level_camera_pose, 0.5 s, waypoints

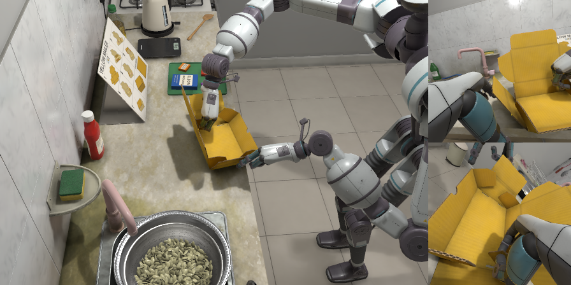R -22 1174 1264, -26 96 13, -3 13 -99, 0, tips 26 46 132, 28 65 134, 8 56 79. L 166 1146 1035, -47 84 28, 84 33 43, 78, tips 21 9 153, 21 -125 154, 9 -54 92. Base. Camera 2112, 1 71 70, 100 -1 0
R494794566474596513497513401000t500500500i500500500m500500500 L541786509453584528584533543078t500500500i500500500m500500500 B500500500

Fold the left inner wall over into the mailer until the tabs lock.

R495796567471595508501509400000t502516493i503484489 L537783524443582504576551540077t500499500i500504501
